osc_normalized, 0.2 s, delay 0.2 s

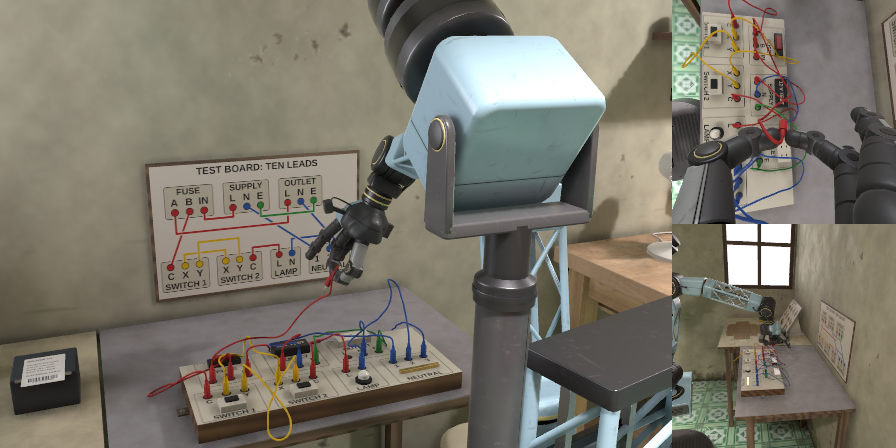R 649 -48 1032, 24 39 -89, 95 -28 13, 4, tips 0 -16 159, 30 96 176, 0 11 162, -30 95 176. Camera -469 645 1519, 82 -51 -27, -53 -85 0

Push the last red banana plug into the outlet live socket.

[0.024, -0.016, -0.007, -0.144, 0.128, -0.120, 1.00, 0.000, 0.000, 0.000, 0.000, 0.000, 0.000, 0.000, 0.000, 0.000, 0.000, 0.000, 0.000]
